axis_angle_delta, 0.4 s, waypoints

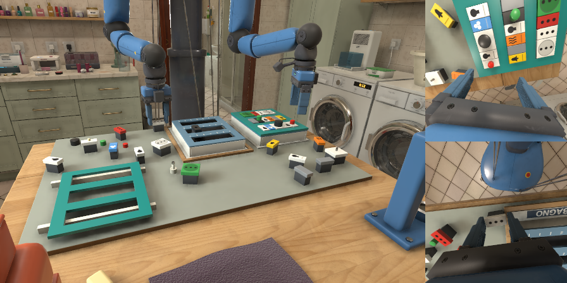R 237 -127 53, 0 0 -100, -29 96 0, 48. L 331 350 123, 0 0 -100, -98 17 0, 94. Base. Camera 1164 -70 386, -90 14 -41, 14 99 2

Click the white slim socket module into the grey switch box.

right position: 0.0 0.0 0.2; gripper: 3.1
left position: 0.0 0.0 0.0
base: 0.0 0.0 0.0
